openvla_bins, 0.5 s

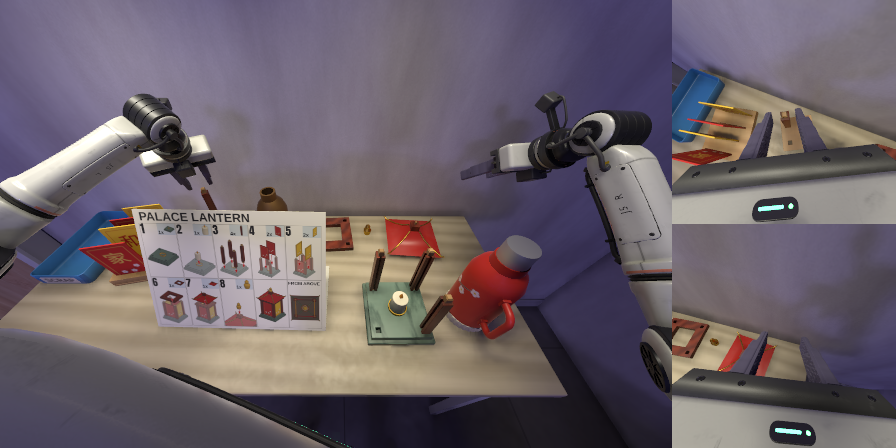R 371 -131 584, -9 0 100, 99 -9 9, 60. L -384 -117 625, -28 24 93, 87 -36 35, 42. Base. Camera 586, 0 -70 -71

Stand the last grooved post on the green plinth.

128 128 128 128 128 128 120 126 135 139 128 128 128 84 128 128 128
